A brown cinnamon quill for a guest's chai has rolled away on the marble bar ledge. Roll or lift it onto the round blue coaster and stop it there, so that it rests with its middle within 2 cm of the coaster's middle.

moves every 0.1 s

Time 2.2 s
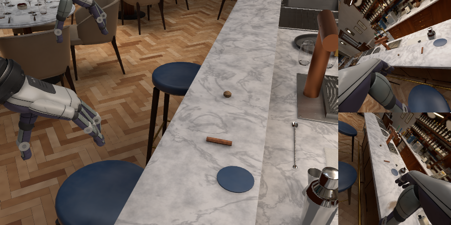C533 R457587360500600500588500547093t515490622i521603619m504605623r487605619l472601598e384557287 L448572451500600500412500453093t515510622i521397619m504395623r487394619l472399598e377525507

hold
Rm500499500
Ri498500500m500485501r500493502l500498501
Ri496500500m500461494r500464501l501481507
Ri495500500m501442477r501442485l504457503
Rm502449466r503439464l509440482
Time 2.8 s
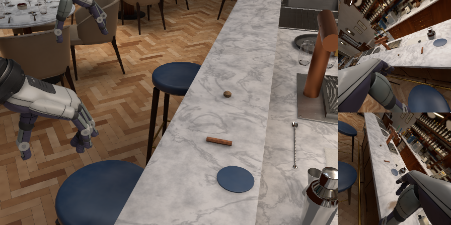C533 R457587360500600500588500547075t515490622i517603619m505555611r487558615l474570605e384557287 L448572451500600500412500453093t515510622i521397619m504395623r487394619l472399598e377525507

Rm502471471r504462462l509452467
Rr503484472
Rm501497493r501496490l503493484
Rm500499497r500499494
R504501505500498500500t500504500i499497501l501499498
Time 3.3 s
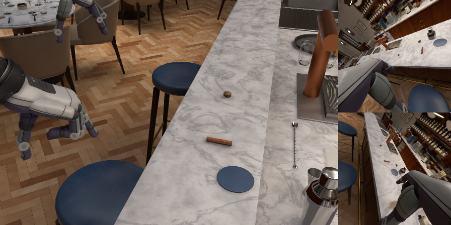C533 R457587360500600500588500547065t515490622i516603619m506537587r491532580l481533572e384557287 L448572451500600500412500453093t515510622i521397619m504395623r487394619l472399598e377525507

R512503512499496499500t500508500i499494502
R522507520498494498500t500510500i499491503 L500500500
R529510527498492498500t500511500i500490503
R533511531498490497500t500511500i500490502
R535512533498489496500t500511500i500489502
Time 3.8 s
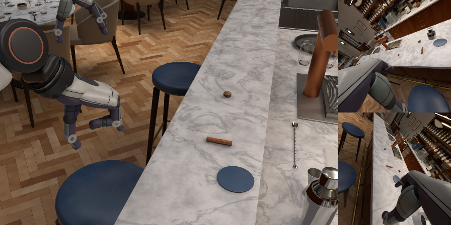C533 R472591374504600497580499560043t515506622i515589622m506537587r491532579l482532571e404562292 L448572450500600500412500453093t515510622i521397619m504395623r487394619l472399598e377525507

R536513534498489497500t500510500i500489501
R535514534498489497500t500507500i500490501
R535515534498489496500t500506500i500490500
R535516533498489496500t500504500i500491500
R534516532498490496500t500505500e533517533
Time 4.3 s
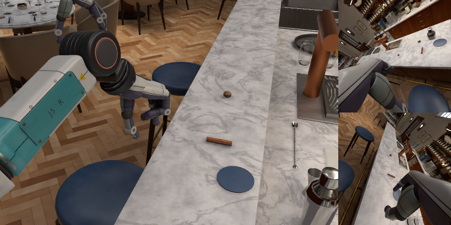C533 R492600392510599494565498576024t515516622i515574623m506537587r491532579l481532571e429576308 L448572450500600500412500453093t515510622i521397619m504395623r487394619l472399598e378525507

R534517532497490496500t500506500 L499499500
R535517533497489496500t500501499i500494499l501500499
R535518533498488496500t501515496i502479496m500499497r500499496l501500497
R535518532498489496500t500498500i500501500m500499500r500500499l501500500
R534519531498489496500t500500501m500500501
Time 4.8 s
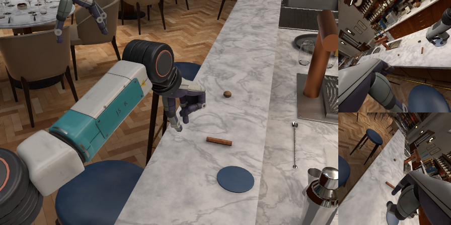C533 R512611411517598492548499588011t515524621i516564622m506536586r491531577l482532569e444585329 L448572450500600500412500453093t515510622i521397619m504395623r487394619l472399598e377525507

R533519531498489496500t500502500i500505501m500500501
R533519530498490496500t500501500i500504500
R530518526498491497500
R526516522499492497500
R520512517499494497500
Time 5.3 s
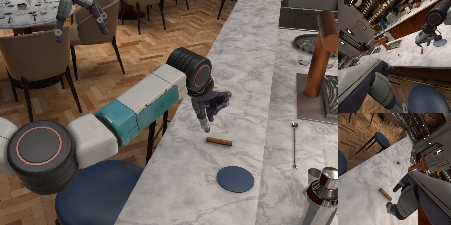C533 R528621426523597492531500595015t515524621i516571623m506536586r491532578l482532570e452589352 L448572450500600500412500453093t515510622i521397619m504395623r487394619l472399598e377525507

R515508513i499501500
R510504508
R505502503500500499500
hold
hold
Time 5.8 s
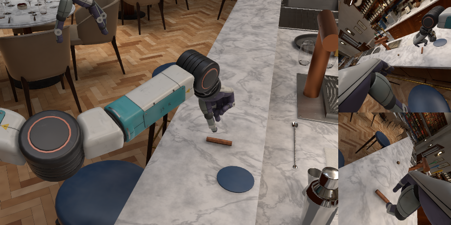C533 R532623429525597492530500596015t515524621i515571623m506536586r491532578l482532570e453589360 L448572450500600500412500453093t515510622i521397619m504395623r487394619l472399598e378525507

hold
L500500501
L498499500
hold
R501500500 L500500500
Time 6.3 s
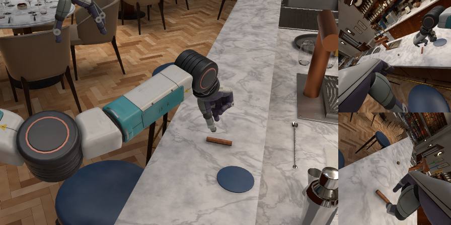C533 R532623429525597492530500596015t515524621i515571623m506536586r491532578l482532570e453589360 L447572450500600500412500453093t515510622i521397619m504395623r487394619l472399598e377525507

R502500500 L502500500
R502500501
R504505503
R507512505
R507519506500500499500 L499500501
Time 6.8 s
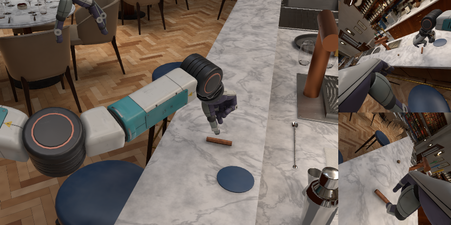C533 R535627431525597492530500595015t515524621i515571623m506536586r491532578l482532570e453589363 L448572450500600500412500453093t515510622i521397619m504395623r487394619l472399598e377525507

R506523504
R503521502
R501517501500500499500e499504502
R500514500
R500510500
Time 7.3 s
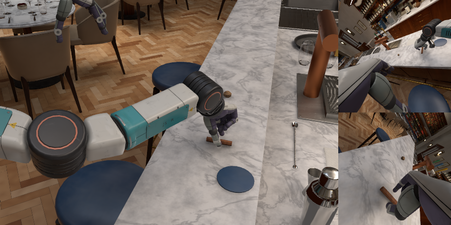C533 R536638432526596492530500595015t515524621i515571623m506536586r491532578l482532570e453593366 L448572451500600500412500453093t515510622i521397619m504395623r487394619l472399598e377525507

R499508500
R500505500
R500502500
hold
Rt500500501
hold
Rt500501500i500501500
Rt500505500i500499500
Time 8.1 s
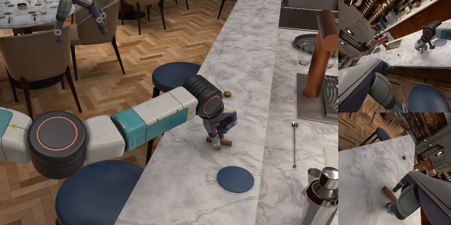C533 R536639432526596492530500595016t515524622i515572623m506536586r491532578l482532570e452594367 L448572451500600500412500453093t515510622i521397619m504395623r487394619l472399598e377525507

hold
hold
Rt501505500
Rt501505500i500499500
Rt501505500m500500501
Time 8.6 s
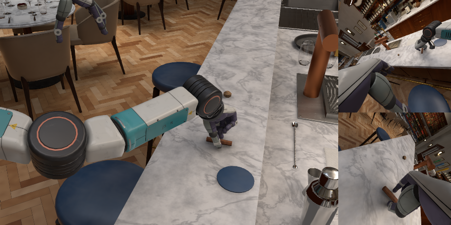C533 R536639432526596492530500595009t514529622i515570623m506536586r491532578l482532570e452594367 L448572451500600500412500453093t515510622i521397619m504395623r487394619l472399598e377525507

Rt501505500
Rt501505500i500499500
Rt501505500
Rt501505499i500499500
Rt501505499i500499500
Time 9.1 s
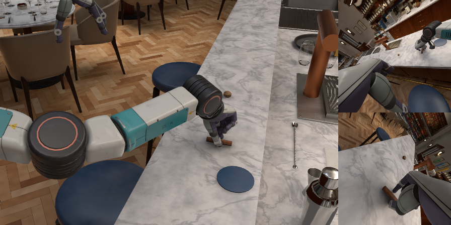C533 R536639432526596492530500595003t514535622i515569623m506536587r491532578l482532570e452594367 L448572451500600500412500453093t515510622i521397619m504395623r487394619l472399598e377525507

Rt501504500
Ri500499500
Rt501503500i500499500
Rt501504500i500499500
Rt501505500i500498500
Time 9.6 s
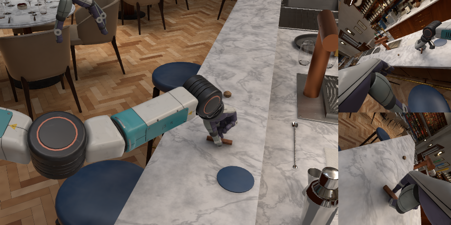C533 R536639432526596492530500595000t514538622i515568623m506536587r491532578l482532570e452594366 L448572451500600500412500453093t515510622i521397619m504395623r487394619l472399598e377525507

hold
Rt501506499
Ri500498500m500500499
hold
Rt501503499i500501500
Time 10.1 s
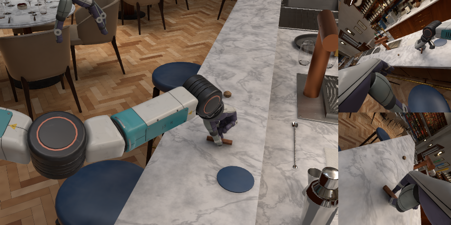C533 R536639432526596492530500595000t514539623i515566623m506537587r491532578l482532570e452594366 L448572451500600500412500453093t515510622i521397619m504395623r487394619l472399598e377525507

Rt502507497i501496499m500499498r500499498l500500499
Rt502510496i501494499m500498496r500499496l501499497
Rm500498496l502499496
R499497500t501508497m500498496r500499496l502500496
R499492500m500498496r500499496l502500496
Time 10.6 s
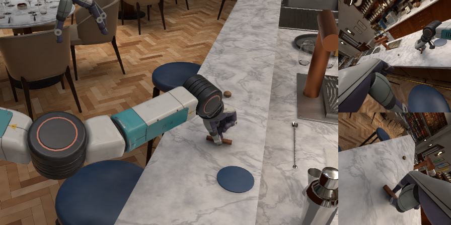C533 R536639432526596492530500595000t514540622i516566623m506536584r491531575l483531565e452594366 L448572451500600500412500453093t515510622i521397619m504395623r487394619l472399598e377525507

R500486500t501506498i500495499m500498496r500499496l501499496
R500484500t501504499i500497500m500498496r500499496l501500497
R500485500m501498496r500499496l500500499
R500489500m501499496r500500497l500501501
R500494500i501496499m500498496
